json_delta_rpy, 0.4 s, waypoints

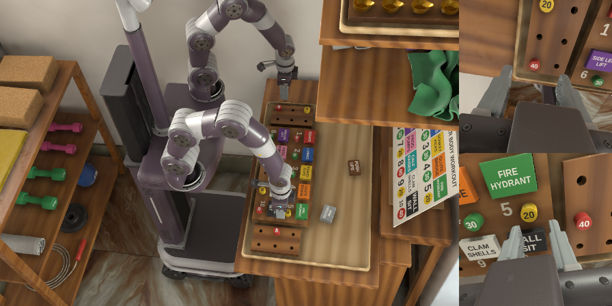R 377 -209 845, -1 1 -100, 1 -100 -1, 36. L 340 266 918, -1 -1 -100, 0 -100 1, 60. Base. Camera 514 -1093 2443, -18 56 -81, 98 17 -10

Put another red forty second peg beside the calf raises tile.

{"right": {"position": {"x": -8.3, "y": -65.1, "z": -15.8}, "rotation": {"roll": -0.6, "pitch": 0.0, "yaw": -0.1}}, "left": {"position": {"x": 0.1, "y": -0.5, "z": 0.1}, "rotation": {"roll": 0.1, "pitch": 0.0, "yaw": 0.0}}, "base": {"forward": -0.2, "left": 0.0, "turn_left": 0.0}}
